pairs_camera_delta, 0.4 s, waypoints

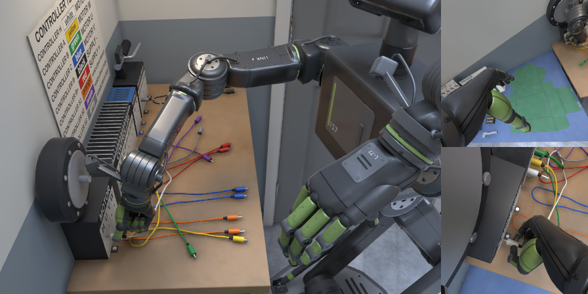R -229 211 911, -34 93 11, 5 -10 99, 1, tips 17 34 106, 19 56 108, 7 45 63, -10 43 56, -22 42 51. L 138 105 508, 2 78 63, 96 -18 19, 96, tips 15 12 123, 21 -106 124, 4 -106 125, -13 -107 122, -28 -104 102. Base. Camera 1634, -2 -78 -63

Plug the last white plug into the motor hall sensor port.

R: position x=-3 y=+0 z=+0 rotation rx=+0.1 ry=+0.8 rz=+0.1 grip=-1 thumb thumb_x=+3 thumb_y=+21 thumb_z=-13 index index_x=+5 index_y=-20 index_z=-13 middle middle_x=+0 middle_y=-1 middle_z=+1 ring ring_x=+0 ring_y=+0 ring_z=+0 little little_x=+1 little_y=-1 little_z=+0 | L: position x=+0 y=+0 z=+0 rotation rx=-0.1 ry=+0.0 rz=+0.0 thumb thumb_x=+0 thumb_y=+0 thumb_z=+0 middle middle_x=+0 middle_y=+0 middle_z=+0 | base forward=+0 left=+0 turn_left=+0.0
